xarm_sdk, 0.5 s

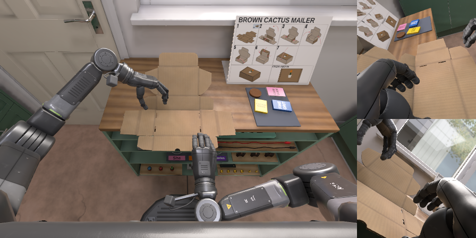R 317 -63 850, 74 0 -67, 67 -1 74, 60, tips 15 9 124, 21 84 126, 4 84 125, -12 85 122, -27 83 111. L 473 90 907, -25 -20 -95, -30 95 -12, 60, tips 15 -9 125, 21 -84 125, 4 -85 125, -13 -85 122, -28 -87 109. Base. Head 0 55. Camera 74 0 1399, 55 0 -83, 0 -100 0
right.set_servo_cartesian([317.0, -62.6, 850.1, 132.4, -0.2, 89.5])
right.set_gripper_position(529)
right.move_thumb(14.9, 9.4, 124.4)
right.move_index(20.7, 84.0, 125.6)
right.move_middle(4.3, 84.4, 125.4)
right.move_ring(-12.4, 85.3, 122.0)
right.move_little(-26.8, 83.1, 110.8)
left.set_servo_cartesian([473.0, 90.2, 907.4, -172.7, -17.2, -164.6])
left.set_gripper_position(534)
left.move_thumb(14.6, -9.2, 124.8)
left.move_index(20.7, -84.2, 125.4)
left.move_middle(3.8, -84.6, 125.3)
left.move_ring(-12.8, -84.8, 121.6)
left.move_little(-27.5, -87.0, 109.1)
base.move(0.0, 0.0, 0.0)
head.move(0.0, 55.0)

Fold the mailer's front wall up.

right.set_servo_cartesian([309.0, -61.2, 826.2, 120.8, -0.1, 89.6])
right.move_thumb(15.0, 9.5, 124.4)
right.move_index(20.7, 83.8, 125.6)
right.move_middle(4.2, 84.2, 125.3)
right.move_ring(-12.4, 85.1, 121.9)
right.move_little(-27.7, 87.1, 109.6)
left.set_servo_cartesian([468.9, 54.8, 886.4, -178.8, -2.2, -178.4])
left.set_gripper_position(530)
left.move_thumb(14.7, -9.1, 124.8)
left.move_index(20.6, -83.8, 125.1)
left.move_ring(-12.9, -85.0, 121.6)
left.move_little(-27.2, -86.7, 109.3)
base.move(-0.1, 0.0, 0.0)
